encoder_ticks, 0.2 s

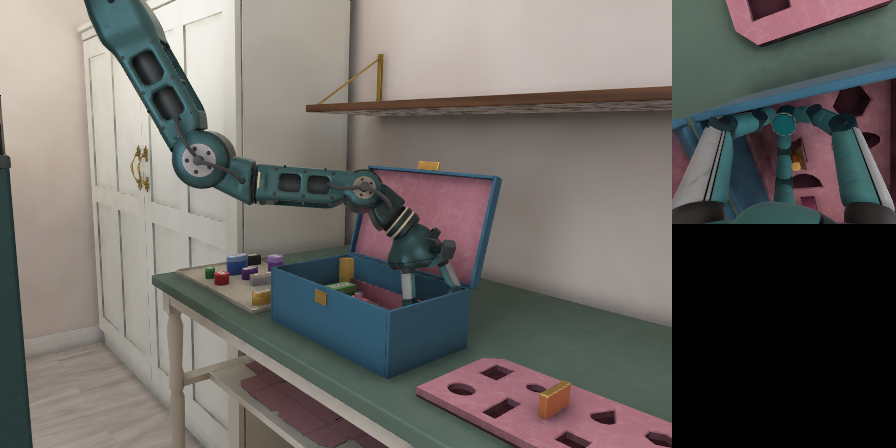R joints 33 21 66 -19 -36 -166, 498 -325 49, 8 -24 -97, -75 62 -21, 24, tips 0 -20 152, 18 11 152, -17 10 152. Torso joints 719. Base. Camera -109 -907 349, 57 80 -17, 82 -58 2
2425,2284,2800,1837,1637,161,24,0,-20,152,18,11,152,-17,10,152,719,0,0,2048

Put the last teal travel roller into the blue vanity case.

2425,2284,2800,1837,1637,161,23,0,-21,152,19,11,152,-18,10,152,719,0,0,2048
